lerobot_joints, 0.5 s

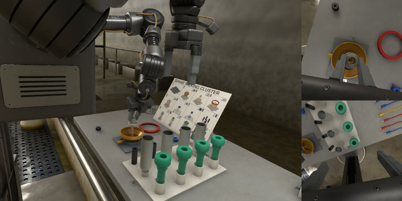R joints 141 13 -119 130 -46 29 -154, 373 -103 380, 0 0 -100, 0 -100 0, 110. L joints 100 2 -133 120 -72 3 119, 377 223 126, -6 47 -88, 99 14 0, 25. Torso joints 820. Base. Camera 63 -543 460, 44 85 -29, 89 -44 7
{"right_j1.pos": 141.2, "right_j2.pos": 12.6, "right_j3.pos": -118.6, "right_j4.pos": 129.7, "right_j5.pos": -46.3, "right_j6.pos": 29.3, "right_j7.pos": -154.2, "right_grip.pos": 100, "left_j1.pos": 99.6, "left_j2.pos": 2.3, "left_j3.pos": -133.3, "left_j4.pos": 119.6, "left_j5.pos": -72.1, "left_j6.pos": 2.7, "left_j7.pos": 118.8, "left_grip.pos": 23, "t1.pos": 819.9, "forward.pos": 0.0, "left.pos": 0.0, "turn_left.pos": 0.0}

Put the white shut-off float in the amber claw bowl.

{"right_j1.pos": 141.0, "right_j2.pos": 12.5, "right_j3.pos": -118.7, "right_j4.pos": 129.8, "right_j5.pos": -46.3, "right_j6.pos": 29.0, "right_j7.pos": -154.1, "right_grip.pos": 100, "left_j1.pos": 89.9, "left_j2.pos": 0.3, "left_j3.pos": -138.4, "left_j4.pos": 109.8, "left_j5.pos": -69.5, "left_j6.pos": -3.7, "left_j7.pos": 115.2, "left_grip.pos": 15, "t1.pos": 821.5, "forward.pos": 0.1, "left.pos": 0.0, "turn_left.pos": 0.0}
